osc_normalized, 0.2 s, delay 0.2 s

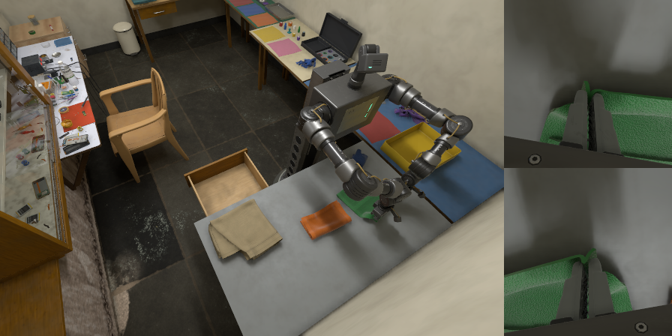R 547 -73 822, 10 6 -99, 10 -99 -5, 4. L 521 90 817, 11 -4 -99, 9 -99 5, 4. Base. Camera 659 -918 2038, -49 28 -83, 49 87 1

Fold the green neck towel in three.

[-0.098, -0.010, 0.058, 0.036, -0.112, 0.007, 1.00, -0.089, -0.008, 0.057, -0.003, -0.106, 0.005, 1.00, 0.000, 0.000, 0.000]
